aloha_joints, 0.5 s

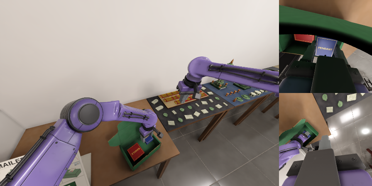R joints 145 44 41 98 -33 -89 60, 532 -260 382, 14 1 -99, 3 -100 0, 0. L joints 111 -15 39 76 -30 -56 112, 473 -70 111, 0 0 -100, 56 -83 0, 57. Torso joints 837. Base. Camera 135 -4 765, 78 -4 -63, -5 -100 0
[1.932, -0.265, 0.688, 1.319, -0.526, -0.977, 1.953, 0.60, 2.528, 0.765, 0.713, 1.717, -0.577, -1.548, 1.051, 0.00, 0.837, 0.000, 0.000, 0.000]

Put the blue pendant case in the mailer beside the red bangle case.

[1.714, -0.268, 0.684, 1.191, -0.704, -0.958, 1.994, 0.54, 2.531, 0.764, 0.714, 1.714, -0.572, -1.553, 1.051, 0.00, 0.835, 0.000, 0.000, 0.000]
